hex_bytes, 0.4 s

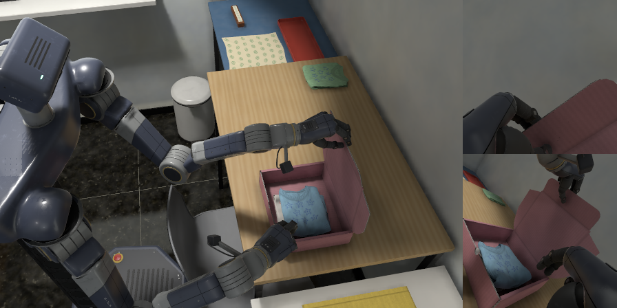R 110 967 485, 27 91 30, 62 -40 68, 82, tips 15 -2 124, 24 95 126, 6 95 126, -10 40 66, -21 39 60. L 288 820 705, 76 64 13, -63 77 -11, 3, tips 15 -35 124, 24 -54 125, 6 -52 124, -10 -42 56, -22 -42 50. Base. Camera 1996, -1 78 63, 100 1 0

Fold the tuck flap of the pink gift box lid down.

80080080080080080025E8008008008008008008008008008008008008008008007FC8857DBAAB7FC805FFF800800800800800800800800800800800800800800800800800800
